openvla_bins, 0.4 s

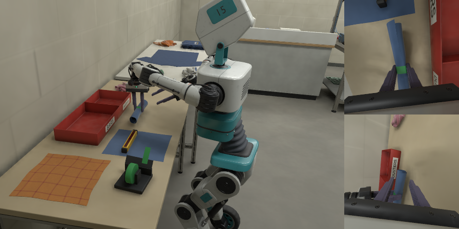R -99 -100 1818, -87 37 32, 47 83 30, 52. L -199 -30 1752, 1 91 41, -99 -5 15, 32. Base. Camera 770, 5 -91 -42

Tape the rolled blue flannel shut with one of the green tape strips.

128 114 136 119 150 82 94 112 135 129 129 125 134 48 128 128 128
